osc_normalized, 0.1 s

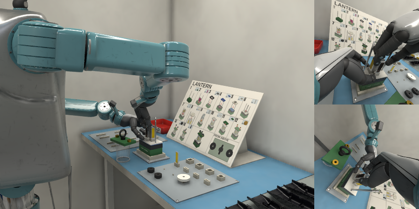R 485 79 121, 26 -1 -97, 4 100 0, 12, tips 15 27 125, 15 66 126, 6 43 74. L 504 101 72, 1 -85 -52, -100 2 -4, 20, tips 17 -22 124, 17 -70 125, 6 -43 74. Base. Camera -89 -911 455, 52 83 -21, 85 -53 1

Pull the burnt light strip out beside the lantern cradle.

[0.003, 0.001, -0.004, 0.000, 0.000, 0.000, 0.73, 0.000, 0.000, 0.000, 0.000, 0.000, 0.000, 0.000, 0.000, 0.000, 0.002, 0.001, -0.016, 0.000, 0.000, 0.000, 0.58, 0.000, 0.000, 0.000, 0.000, 0.000, 0.000, 0.000, 0.000, 0.000, 0.000, 0.000, 0.000]
